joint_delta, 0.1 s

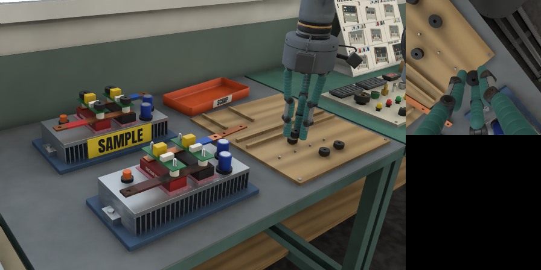R joints 40 58 24 136 -4 24 -106, 146 -361 105, 1 1 -100, -1 100 1, 22. Torso joints 803. Camera 829 139 494, -58 -68 -45, -78 63 6

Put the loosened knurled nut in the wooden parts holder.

R536539553515504420468491
